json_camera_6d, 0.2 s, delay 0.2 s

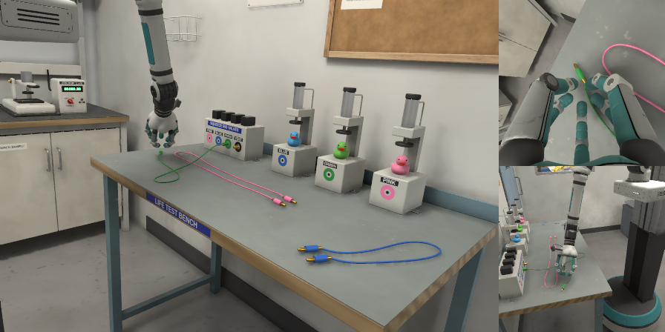R -328 -96 1367, -22 60 77, 18 80 -57, 30, tips 0 -23 147, 22 -7 147, 14 18 146, -13 18 146, -22 -7 147. Base. Camera 358, 7 -96 -27
{"arm": {"position": [-0.328, -0.096, 1.367], "rotation": [0.958, -0.012, 0.285, 0.181, 0.799, -0.574], "gripper": 0.030, "thumb": [0.000, -0.023, 0.147], "index": [0.022, -0.007, 0.147], "middle": [0.014, 0.018, 0.146], "ring": [-0.013, 0.018, 0.146], "little": [-0.022, -0.007, 0.147]}, "base": [0.000, 0.000, 0.000]}

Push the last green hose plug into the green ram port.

{"arm": {"position": [-0.333, -0.086, 1.386], "rotation": [0.957, -0.013, 0.289, 0.184, 0.798, -0.574], "gripper": 0.030, "thumb": [0.000, -0.023, 0.147], "index": [0.022, -0.007, 0.147], "middle": [0.014, 0.018, 0.147], "ring": [-0.014, 0.018, 0.146], "little": [-0.022, -0.007, 0.147]}, "base": [0.000, 0.000, 0.000]}
